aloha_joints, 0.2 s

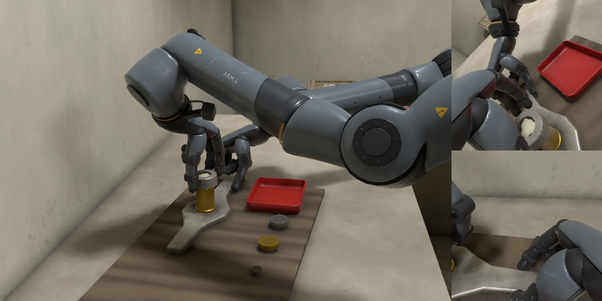R joints 48 20 -54 70 39 -43 66, 686 55 824, -7 53 -85, 100 1 -8, 14, tips 17 23 123, 25 64 124, 6 44 70, -13 40 62. L joints 47 20 -7 65 61 -94 -65, 660 168 889, 0 0 -100, -10 99 0, 60, tips 17 -9 124, 27 -85 125, 6 -85 124, -13 -40 66. Torso joints 647. Base. Camera 193 833 1230, 50 -80 -34, -85 -52 -4
[0.825, 0.349, -0.129, 1.129, 1.061, -1.649, -1.132, 0.62, 0.017, -0.009, 0.124, 0.027, -0.085, 0.125, 0.006, -0.085, 0.124, -0.013, -0.040, 0.066, 0.831, 0.350, -0.942, 1.224, 0.682, -0.752, 1.144, 0.15, 0.017, 0.023, 0.123, 0.025, 0.064, 0.124, 0.006, 0.044, 0.070, -0.013, 0.040, 0.062, 0.647, 0.000, 0.000, 0.000]

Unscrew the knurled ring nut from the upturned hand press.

[0.827, 0.348, -0.130, 1.124, 1.061, -1.648, -1.133, 0.62, 0.017, -0.010, 0.124, 0.027, -0.084, 0.125, 0.006, -0.084, 0.124, -0.013, -0.040, 0.066, 0.830, 0.349, -0.944, 1.219, 0.680, -0.747, 1.141, 0.00, 0.019, 0.050, 0.115, 0.023, 0.040, 0.115, 0.006, 0.044, 0.067, -0.013, 0.040, 0.059, 0.647, 0.000, 0.000, 0.000]
